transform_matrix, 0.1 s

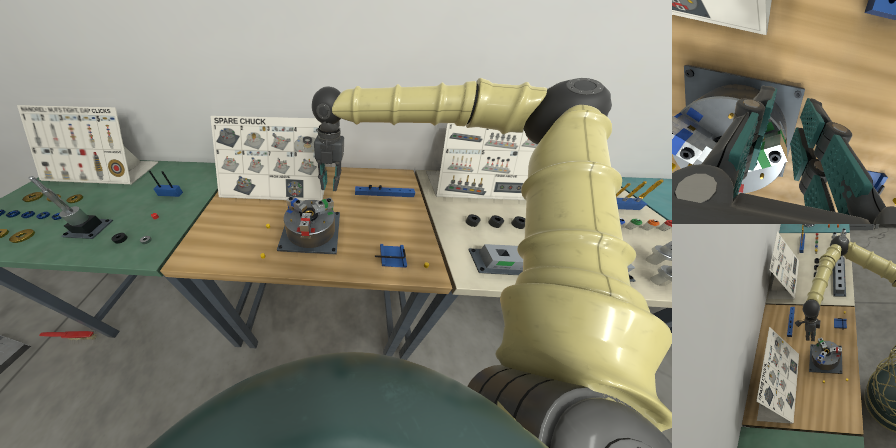R 732 -163 1004, 0 0 -100, -41 -91 0, 27. Base. Head -15 45. Camera 129 -22 1427, 68 -18 -71, -26 -97 0
matrix: 0.912 -0.410 0.003 0.732 -0.410 -0.912 0.002 -0.163 0.002 -0.003 -1.000 1.004; gripper: 0.027
base: 0.000 0.000 0.000
head: -0.261 0.785

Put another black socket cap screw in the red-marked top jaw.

matrix: 0.919 -0.395 0.006 0.747 -0.395 -0.919 -0.002 -0.212 0.006 0.000 -1.000 0.992; gripper: 0.030
head: -0.259 0.784
